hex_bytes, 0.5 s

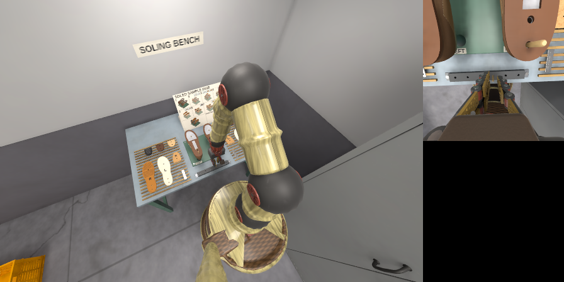R 31 882 384, 1 100 0, 91 0 41, 18. Base. Camera 957, 0 85 53, 100 0 0

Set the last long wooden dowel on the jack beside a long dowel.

7F77FD83D800800800DD1800800800
